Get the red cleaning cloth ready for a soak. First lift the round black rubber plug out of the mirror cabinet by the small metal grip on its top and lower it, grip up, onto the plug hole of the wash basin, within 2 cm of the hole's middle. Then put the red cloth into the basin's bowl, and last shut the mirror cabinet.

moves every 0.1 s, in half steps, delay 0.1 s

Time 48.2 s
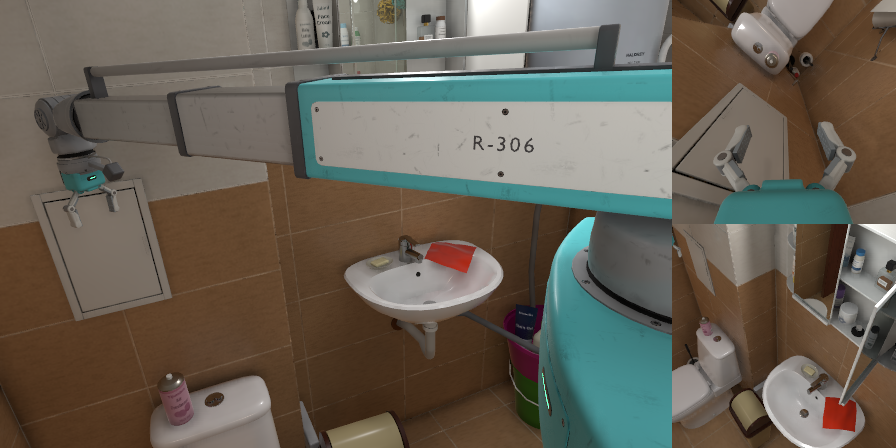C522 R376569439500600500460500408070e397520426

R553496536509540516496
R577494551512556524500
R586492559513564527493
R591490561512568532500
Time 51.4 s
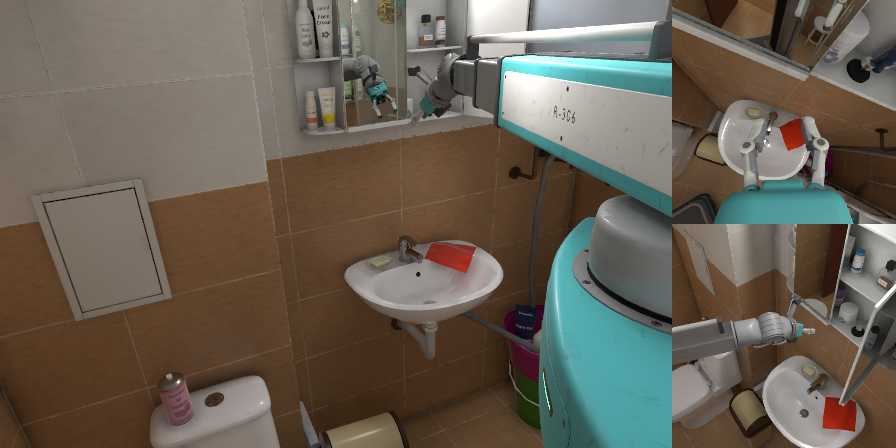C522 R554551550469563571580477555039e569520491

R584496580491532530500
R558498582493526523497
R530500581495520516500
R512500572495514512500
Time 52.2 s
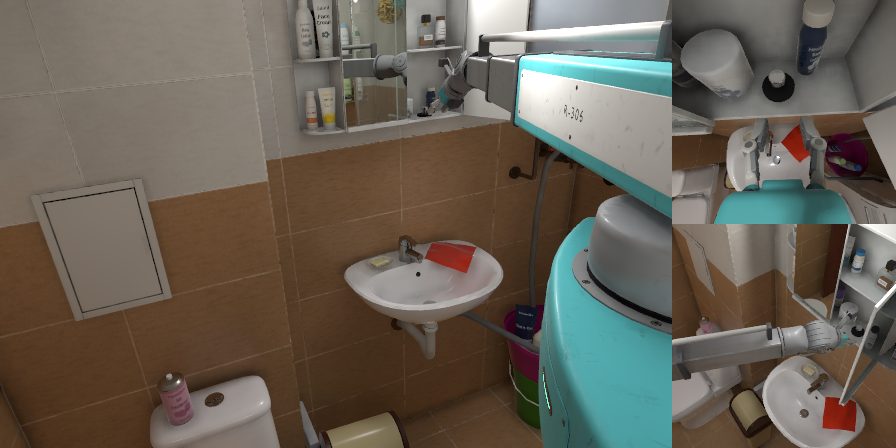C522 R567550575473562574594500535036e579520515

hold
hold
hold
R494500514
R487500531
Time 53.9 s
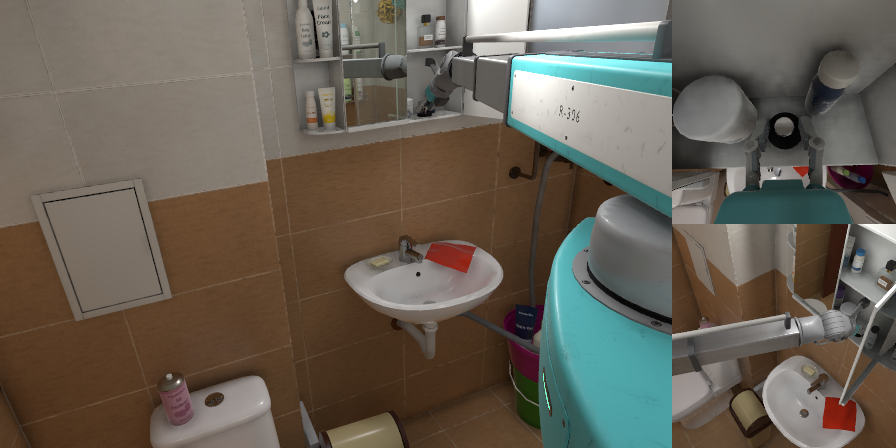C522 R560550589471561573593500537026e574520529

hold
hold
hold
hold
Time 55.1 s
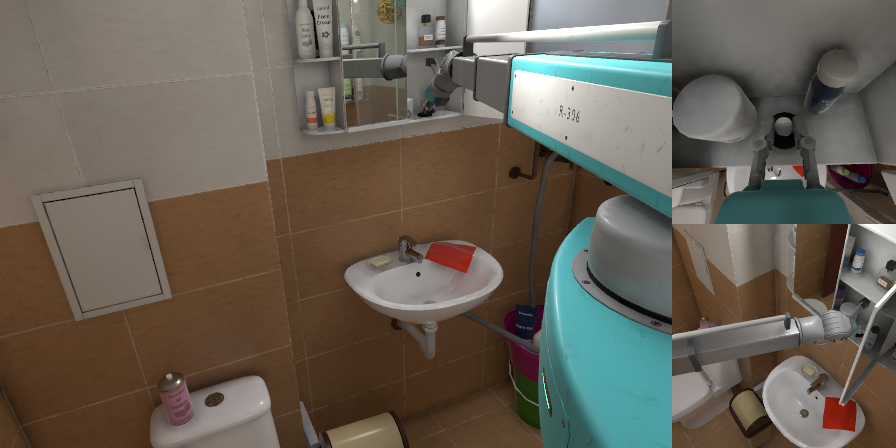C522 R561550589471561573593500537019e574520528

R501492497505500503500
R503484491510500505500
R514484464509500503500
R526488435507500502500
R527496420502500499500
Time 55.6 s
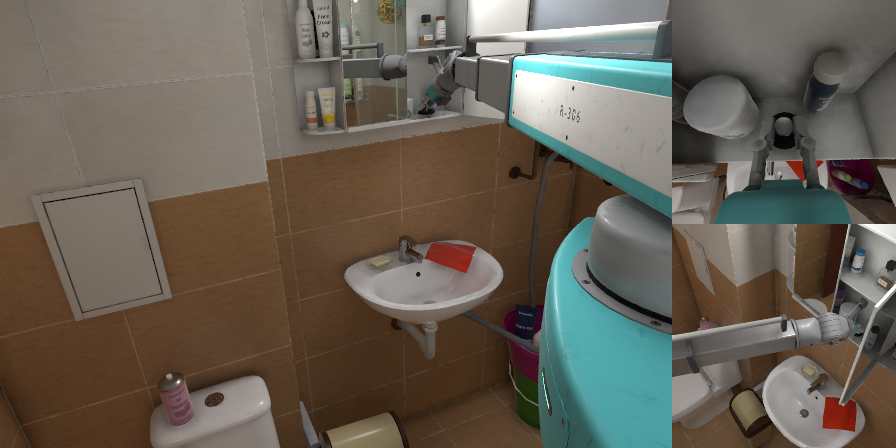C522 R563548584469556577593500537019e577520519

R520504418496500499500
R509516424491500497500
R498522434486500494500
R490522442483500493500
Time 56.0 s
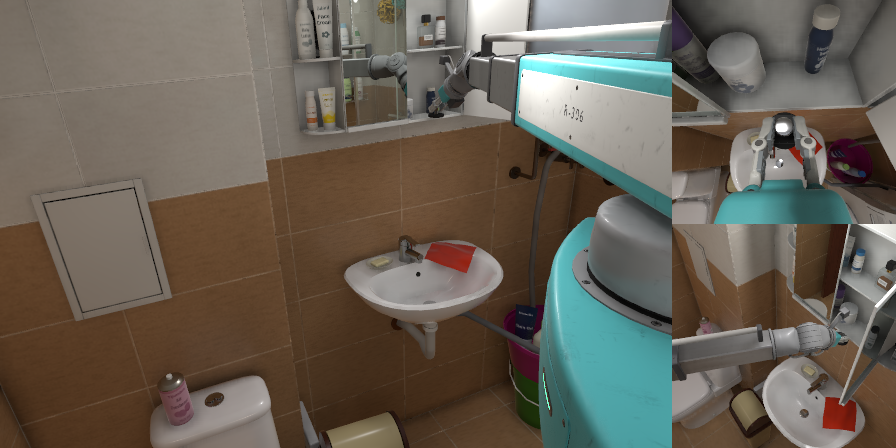C522 R566549567470560575593500537019e578520505

R488522449484500495500
R490518455486500496500
R492516461490500495500
R494514468492500496500
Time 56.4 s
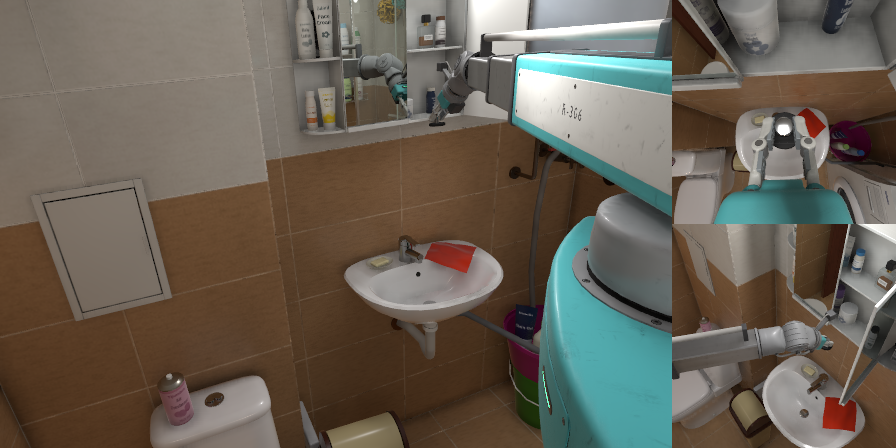C522 R563553556473569568593500537019e575520498

R495510477493500498500
R498506486496500499500
R501502496497500499500
hold
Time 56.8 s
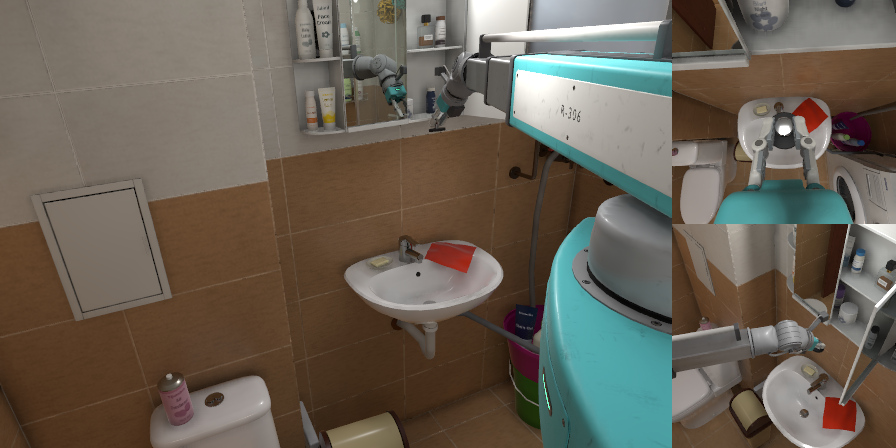C522 R562555552474572565593500537019e574520496

hold
hold
R500502500
R500508500e500510500
R502516499e500518500
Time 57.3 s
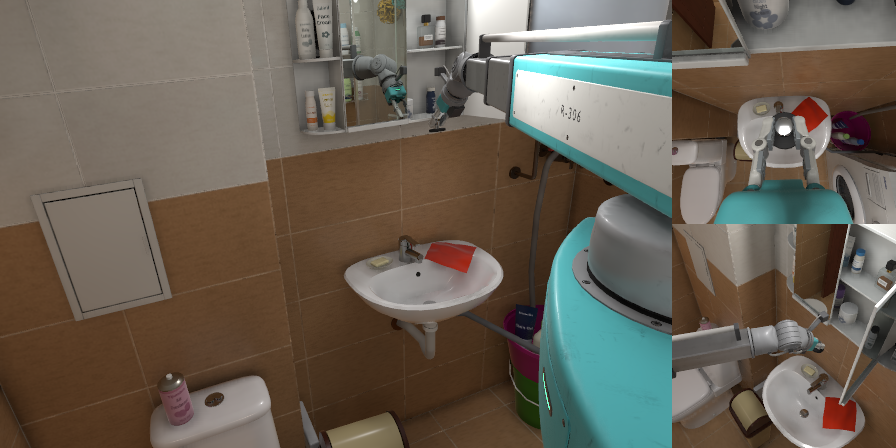C522 R562555552474572564593500537019e574521496

R502524499e500524500
R502530499e500530500
R500536500e500536500
R500542500e500540500
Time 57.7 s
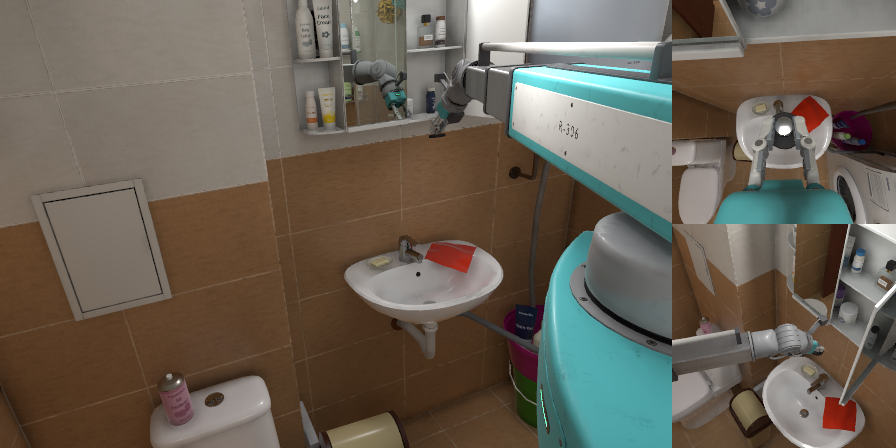C522 R562561552475572564593500537019e574527496

R502548499e499544503
R502554499e499544504
R503556501e499546504
R501554502e499544503
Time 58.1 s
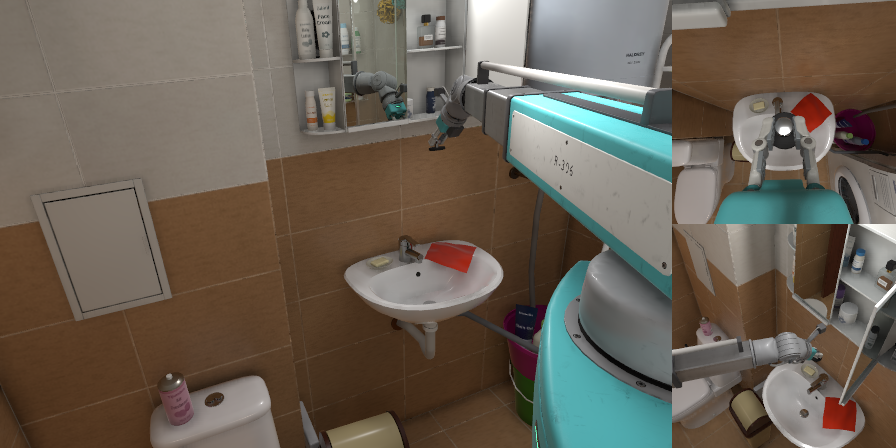C522 R562571552475573564593500537019e574537496

R500552500e498544501
R502552499e500544500
R502552499e500544500
R502554499e500544500
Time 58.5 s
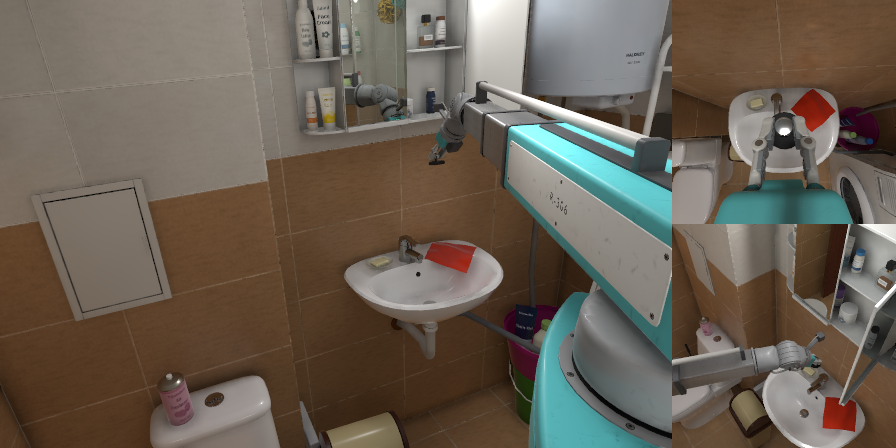C522 R562581552475573563593500537019e574547497

R500552500e498544501
R500552500e500544500
R502552499e500544500
R502554499e500544500
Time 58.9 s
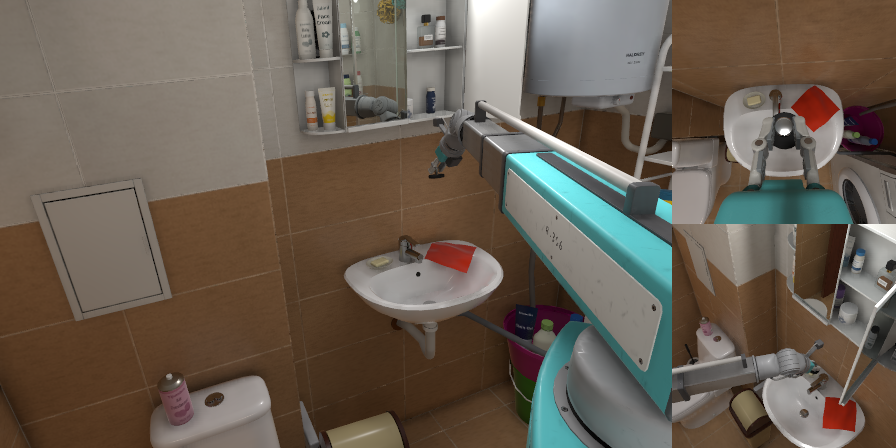C522 R562591552475573563593500537019e574557497

R502554499e498544501
R500550500e500544500
R500552500e500544500
R502552499e500544500
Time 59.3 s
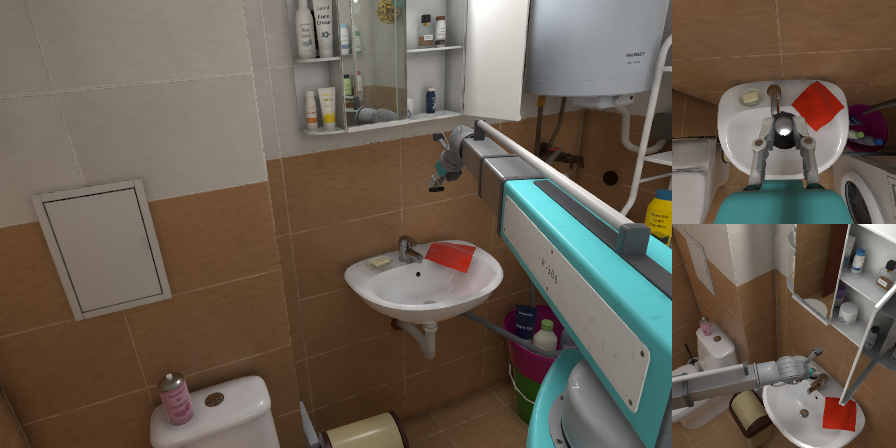C522 R562601552475573563593500537019e574567497

R502554499e501544502
R502554499e501544502
R500550500e500544500
R500550500e500544500
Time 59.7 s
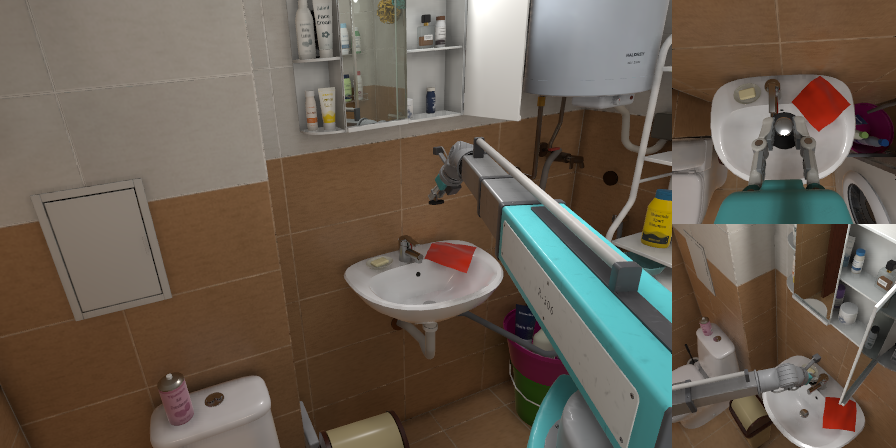C522 R562611552475573563593500537019e574577496

R500552500e500544500
R502552499e501544502
R502554499e501544502
R502552499e501544502
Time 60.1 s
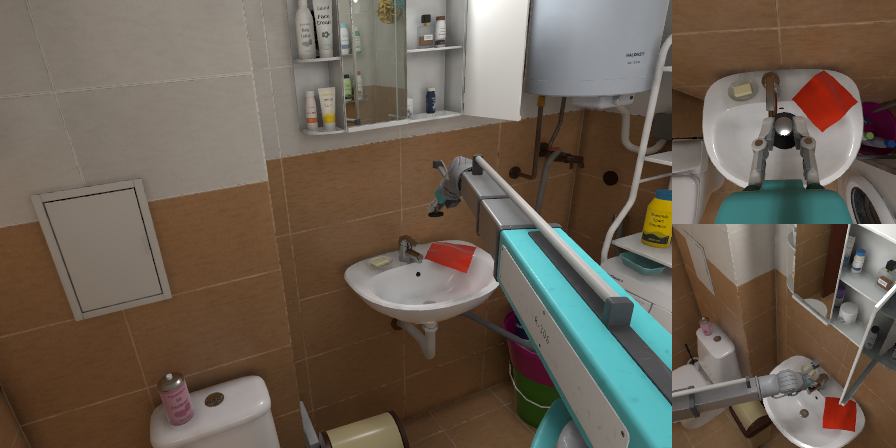C522 R562621552475573563593500537019e574587496

R501552502e500544500
R501552502e499544503
R500552500e498544501
R502552499e500544500
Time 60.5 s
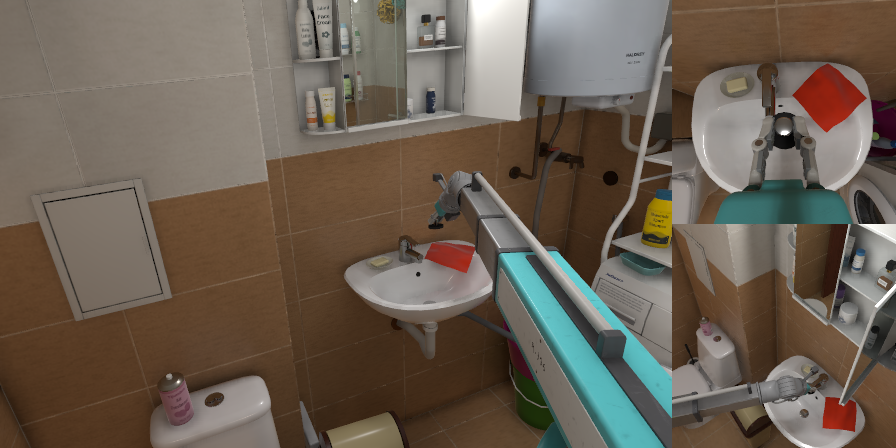C522 R562631552475573563593500537019e574597497

R502552499e500544500
R502552499e500544500
R500552500e498544501
R500552500e498544501
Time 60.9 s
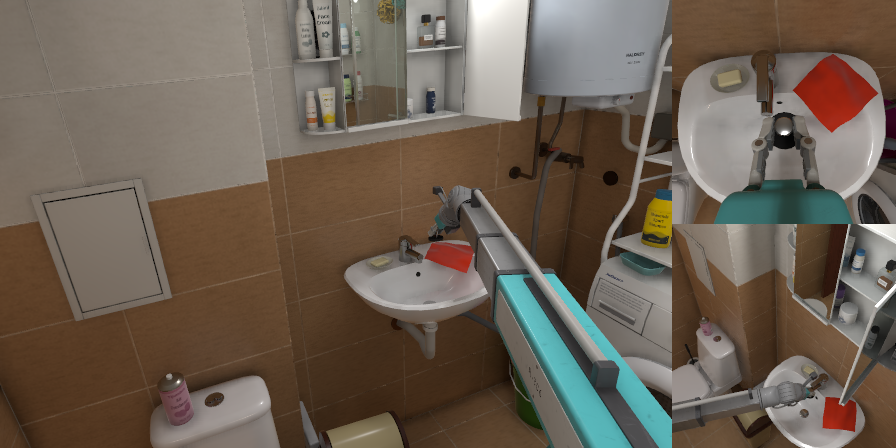C522 R562641552475573563593500537019e574607497

R500550500e500544500
R502546499e501544497
R502538499e503544495
R502530499e501534497
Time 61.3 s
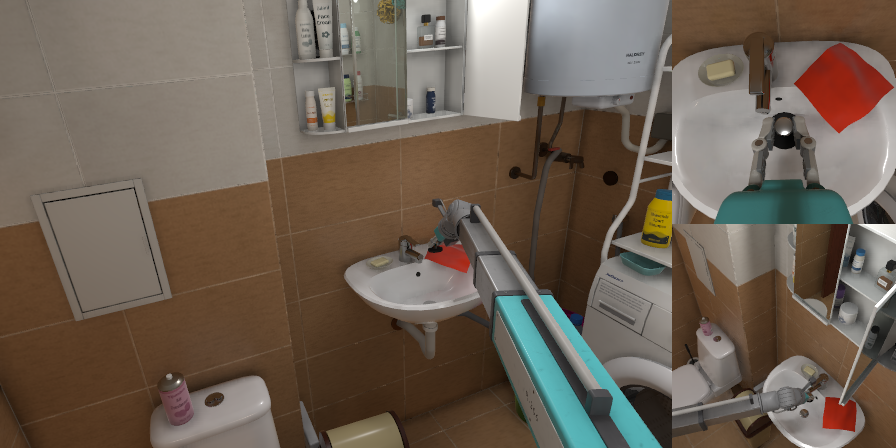C522 R562651552475572564593500537019e574616496

R500522500e499522498
R500514500e500514500
hold
hold
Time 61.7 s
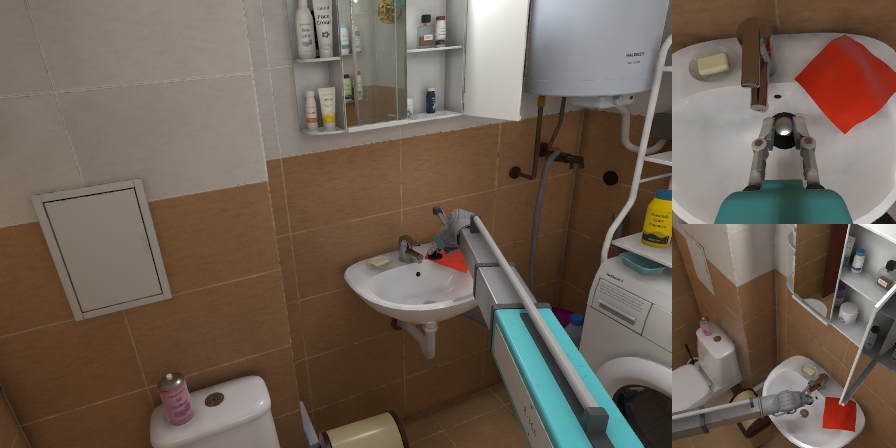C522 R562655552474572564593500537019e574620496

hold
R502504499
R502514499e500514500
R500526500e500528500
R500538500e498538501
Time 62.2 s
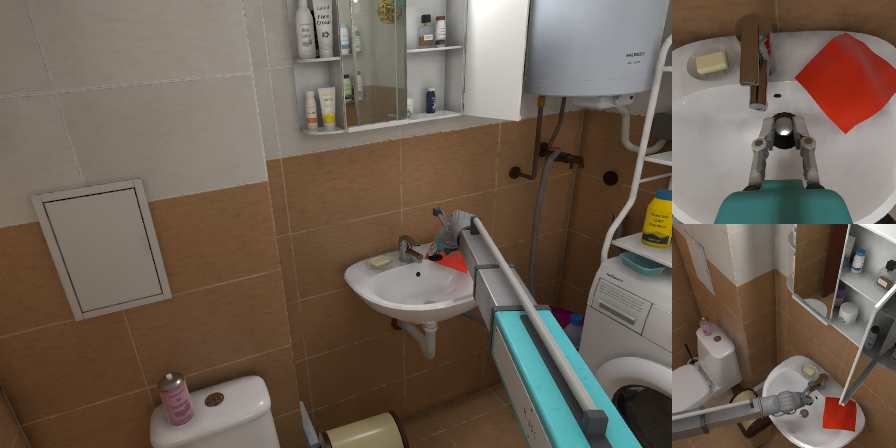C522 R562657552475572564593500537019e574623496

R500550500e499542503
R502560499e498546507
R500556500e499546504
R500554500e499546503
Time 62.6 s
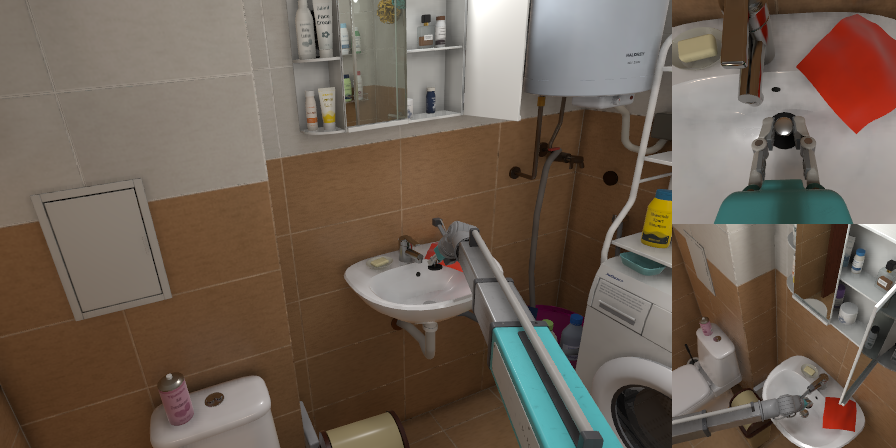C522 R562667552475573563593500537019e574633497

R502552499e501544502
R503552501e500544500
R501552502e501544502
R500554500e498544501
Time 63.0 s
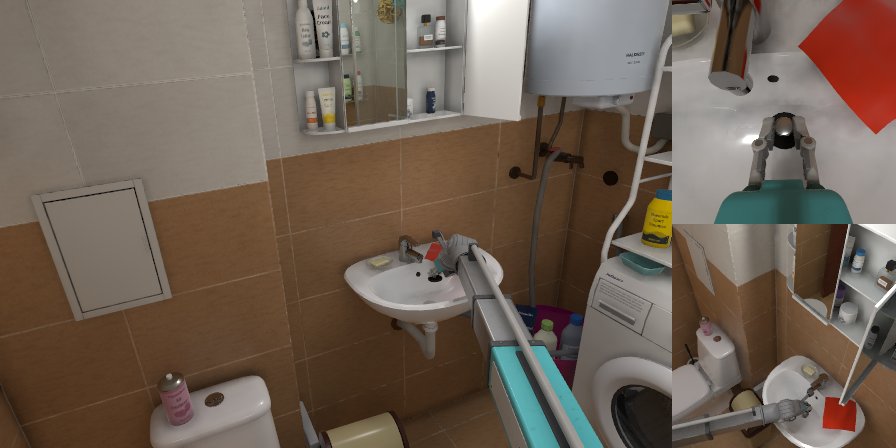C522 R562677552475573563593500537019e574643497

R500552500e500544500
R502552499e500544500
R502552499e500544500
R502548499e499544498
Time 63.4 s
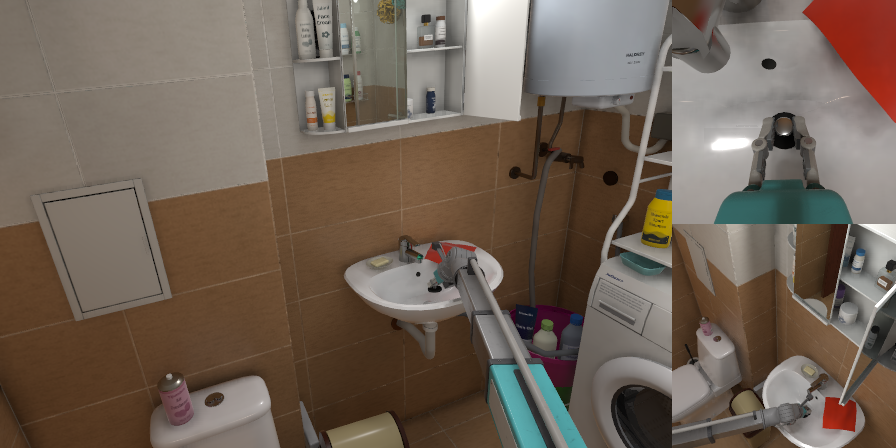C522 R562687552475573563593500537019e574653497

R500540500e501544496
R500526500e501532496
R500510500e499512498
hold
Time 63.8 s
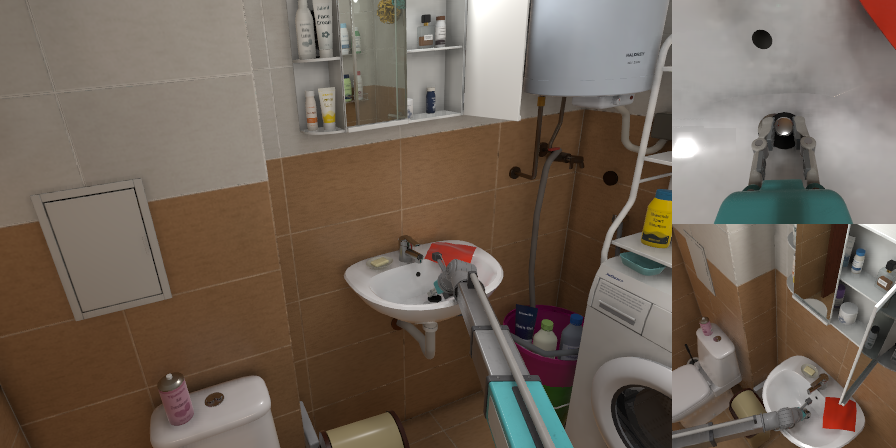C522 R562694552474572565593500537019e574659496

hold
R501500497
R500502494
R496502495499500498500
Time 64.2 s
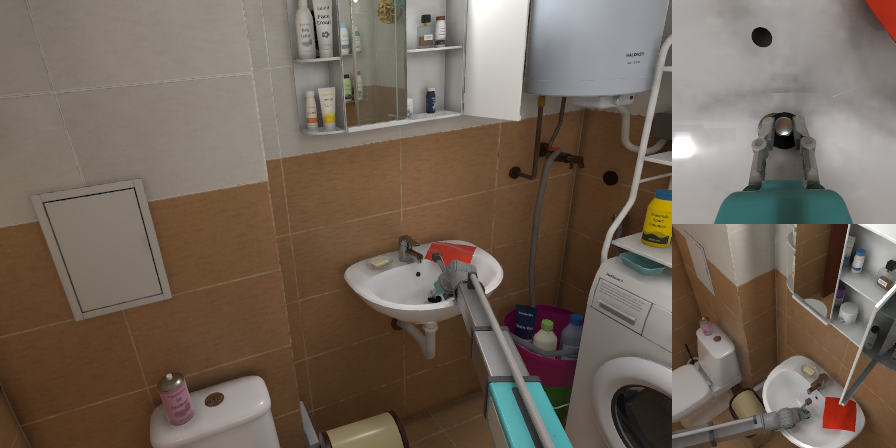C522 R562694551475572564593500537019e574659496

R491502497497500499500
R489502499496502499500
R491504499496502499500
R491506499495500497500
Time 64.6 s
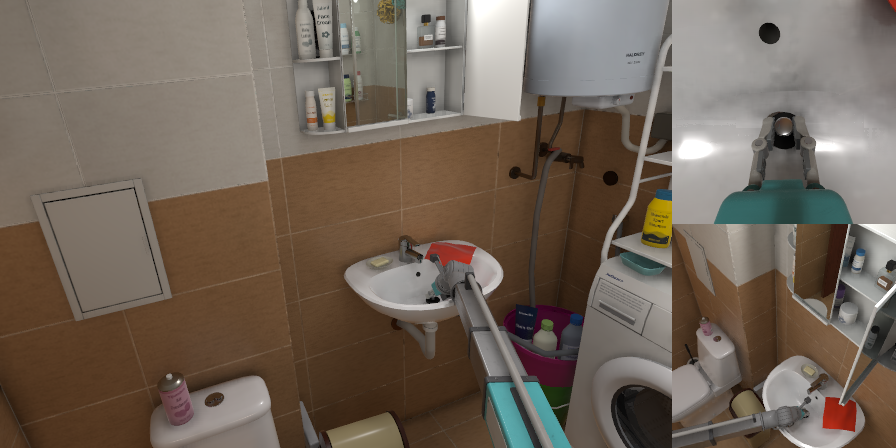C522 R560695551476574563593500536019e571659496

R494506500
R494506500495500497500
R496508499493500498500
R496508499491500497500
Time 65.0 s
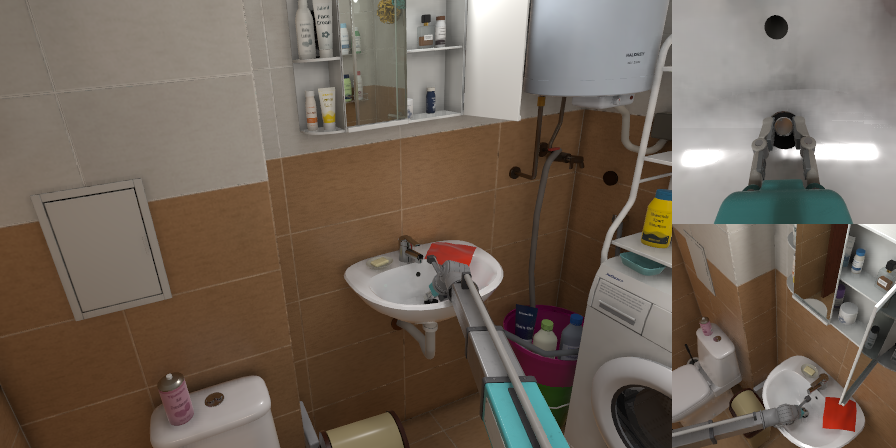C522 R559696551477577560593500536019e569659497

R498510501493500498500
R500510500492500496500
R501498502501500502500
R499494504505500503500
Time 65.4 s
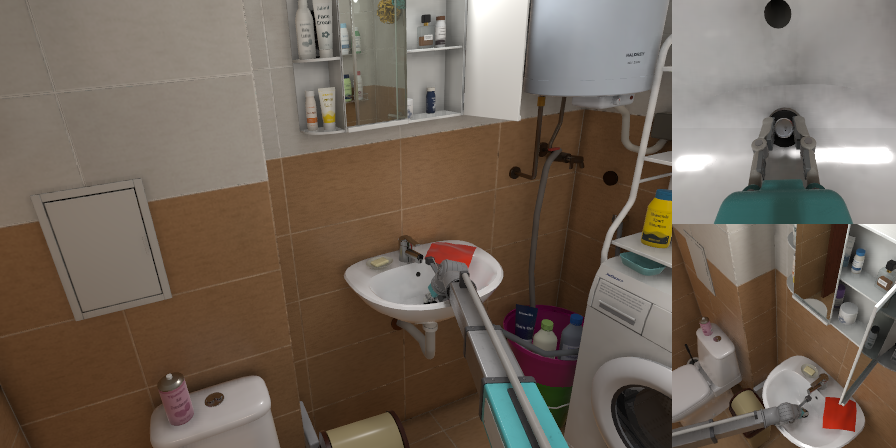C522 R559698550478579557593500536019e569659498

hold
hold
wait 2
R500500500500500500521
hold
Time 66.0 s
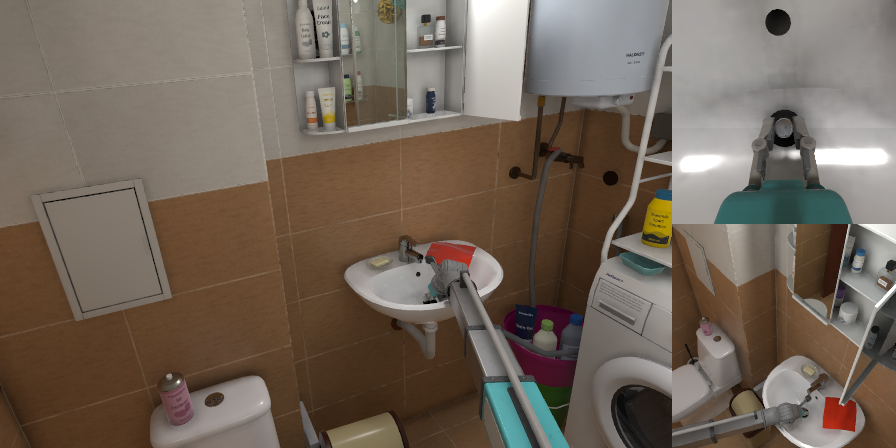C522 R558697551478578558593500536019e569659498

hold
hold
hold
hold
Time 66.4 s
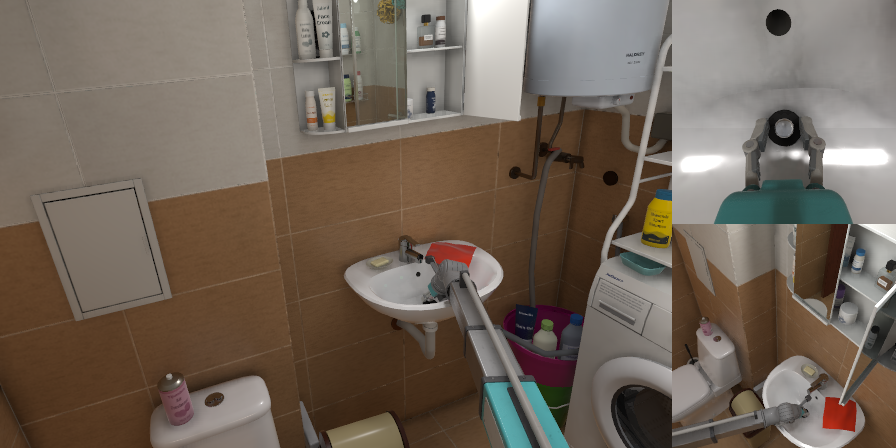C522 R558697551478578558593500536040e569659498

hold
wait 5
R500496500
R500484500e500484500
R500466500e502468499
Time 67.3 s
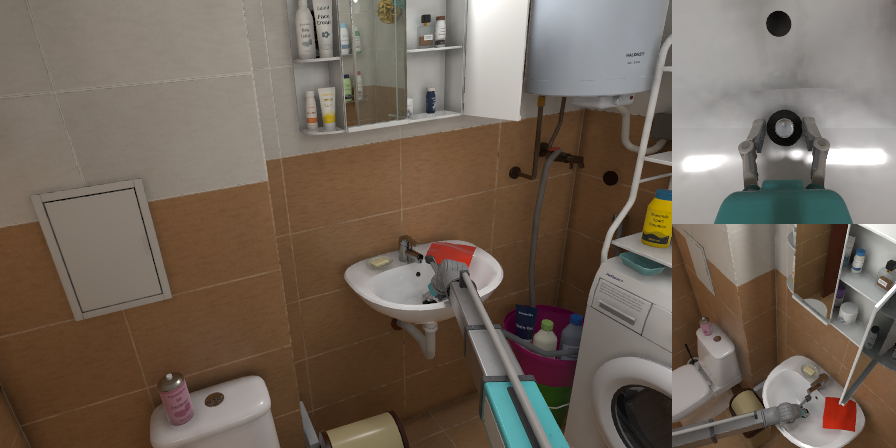C522 R558696551478578558593500536040e569658498

R500450500e501456497
R502444499e503454495
R502444499e503456495
R500450500e500456500
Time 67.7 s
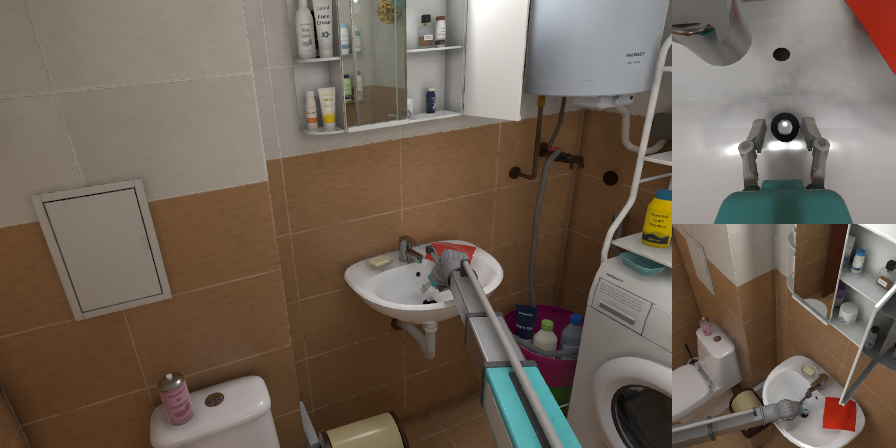C522 R558685551477577559593500536040e569648497

R500464500e499462504
hold
hold
hold
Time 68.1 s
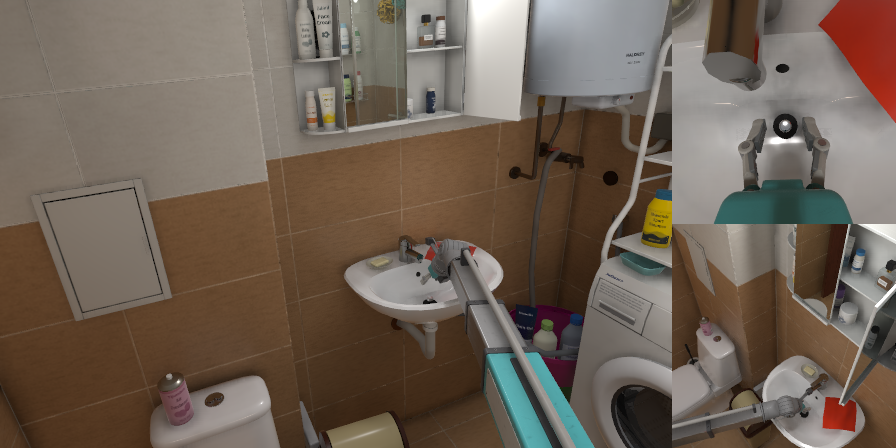C522 R558681551478578558593500536040e569643498

hold
R503498501503500501500
R508490499509500503500
R516478497517500507505
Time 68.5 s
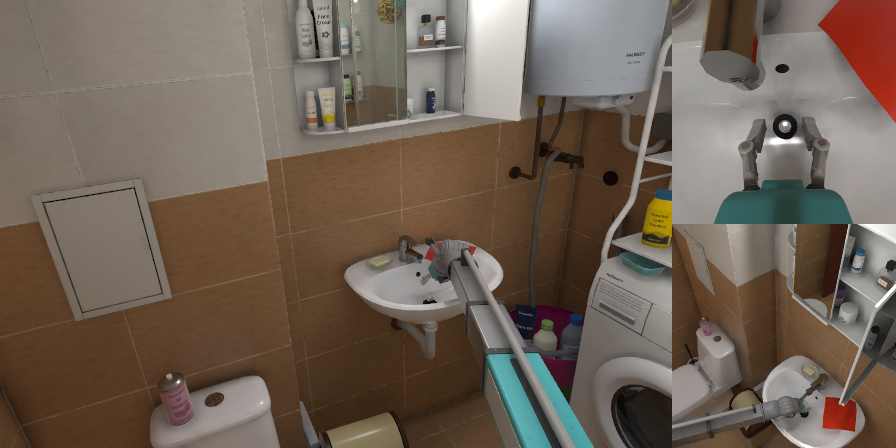C522 R559680551477576561593500536040e570643497

R526468496525498511500
R536460501529498512510
R551458515531500511500
R562458529529500512507
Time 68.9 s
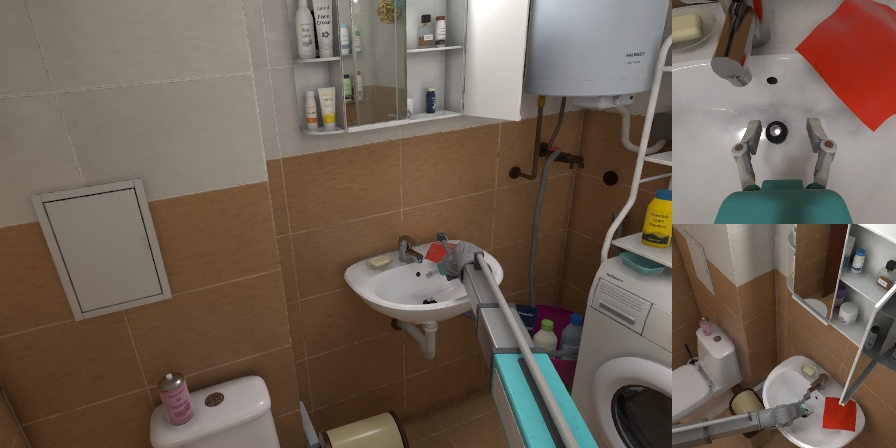C522 R566672551471561574593500537050e579643491

R571466545522500510500
R568474556517500507507
R551484570512500505500
R536490581
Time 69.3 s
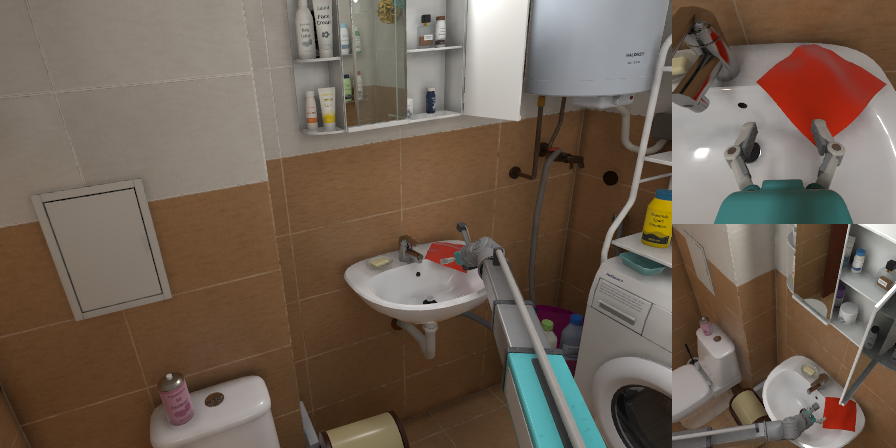C522 R580667563468549581593500537060e592643499

R515500581500500500500
R502504579497500499500
R496506568495500497500
R493508559
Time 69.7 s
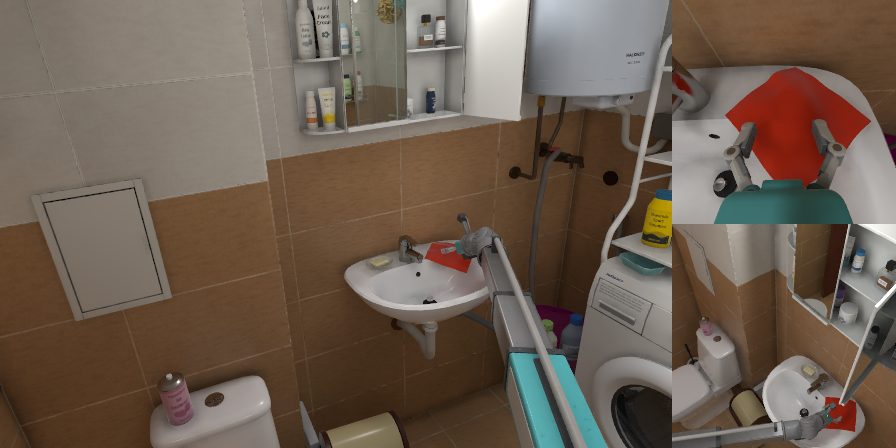C522 R581667580468550580593500537060e594643516

R494506548496500499500
R497504537
R500502521
hold
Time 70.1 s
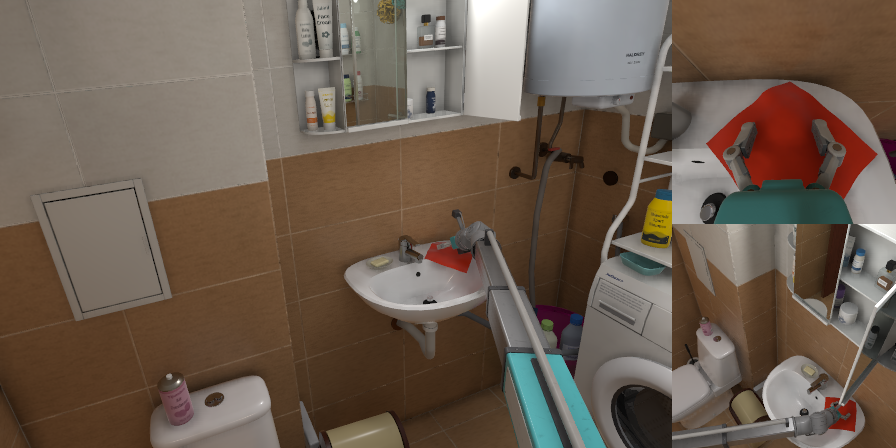C522 R581668588468552579593501537060e593643525

hold
hold
R500504500497500499500
R502508499495502497500
R502512499492502496500
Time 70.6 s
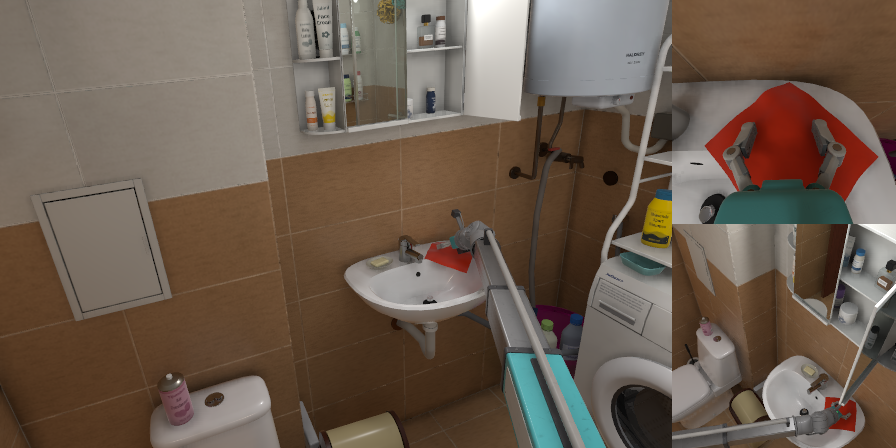C522 R581669588469554579593500536060e593643525

R501512497492500496500
R500512500492500496500
R500510500493500498500
R500510500493500498500
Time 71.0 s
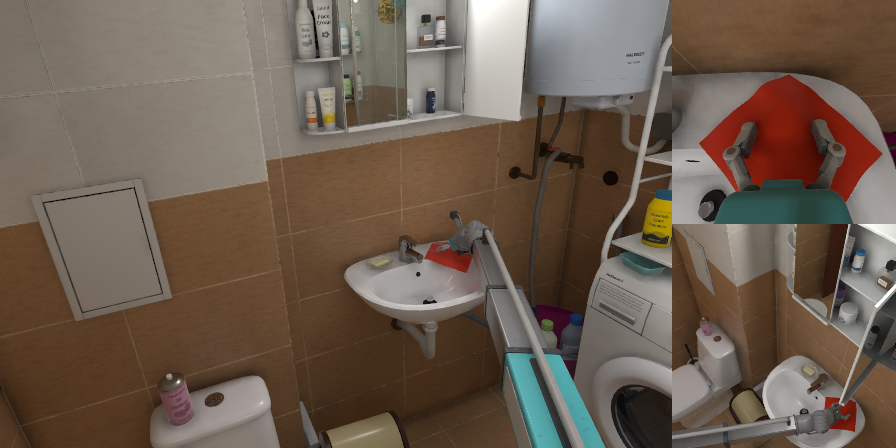C522 R580671588471559575593500536060e592643527

R502510499492500496500
R500512500492500496500
R500512500493500498500
R501500502503500501500
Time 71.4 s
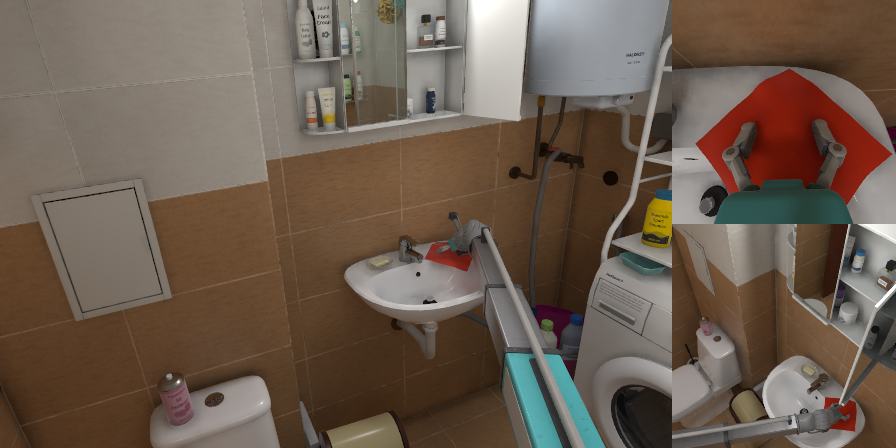C522 R580673587472562573593500536061e592643528

hold
R501500502502500499500
R501500502
hold
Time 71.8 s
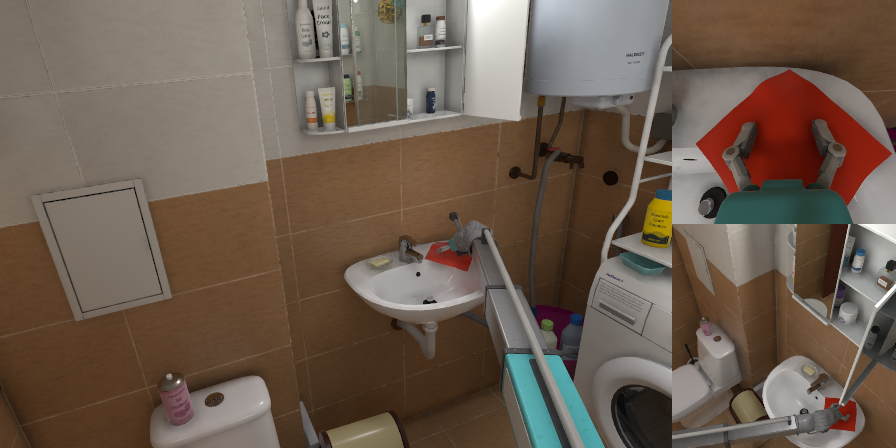C522 R581673587471561574593500536060e592643527

hold
R502500499499500498490
R501500497499500498490
R501498497500500500490
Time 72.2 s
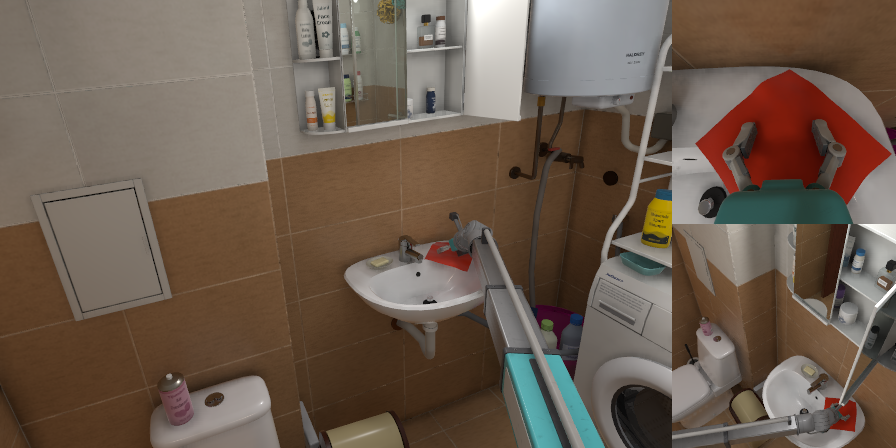C522 R581672587472561574593500536058e592643527

R503498497502500499490
R503500497502500499490
R501500497502498499490
R502500499500498500490
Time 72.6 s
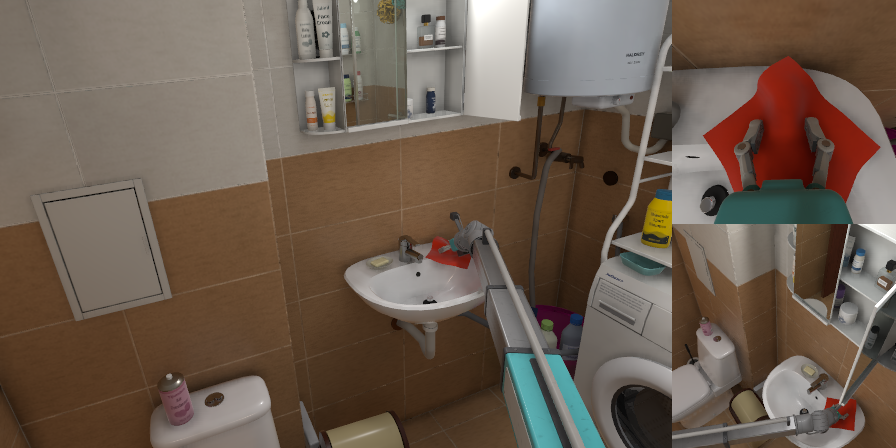C522 R581672586471560575593500536040e592643526

R503502501500500500490
R503502501499500498490
R502502499499500498490
R500502500500500500490
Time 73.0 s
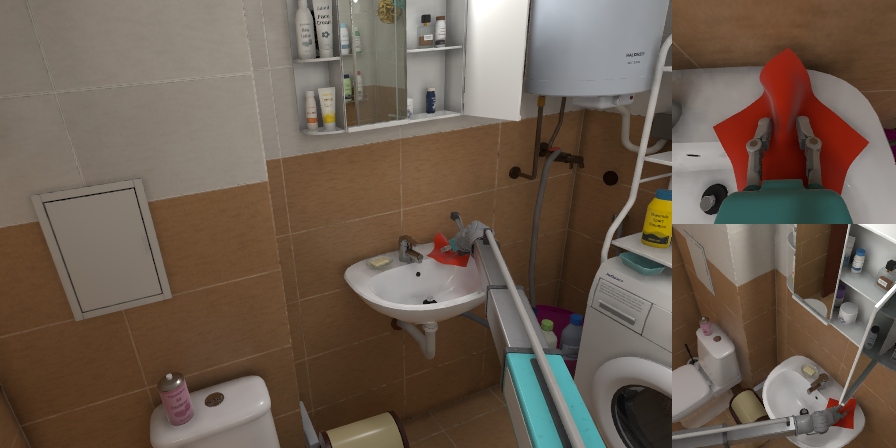C522 R581671586471559575593500536024e593643525

R501500502502500499490
R501490504509500501490
R501476502516500505493
R505462494524500509494
